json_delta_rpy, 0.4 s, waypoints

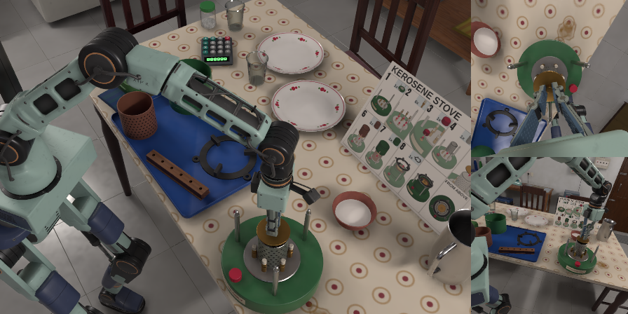R 628 100 970, 0 1 -100, 12 -99 0, 15. Base. Camera 803 -515 1958, -26 60 -76, 93 38 -2

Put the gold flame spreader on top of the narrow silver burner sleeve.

{"arm": {"position": {"x": 0.0, "y": 0.7, "z": -6.7}, "rotation": {"roll": 0.1, "pitch": 0.0, "yaw": -0.8}, "grip": 0.06}, "base": {"forward": -0.1, "left": 0.2, "turn_left": 0.0}}
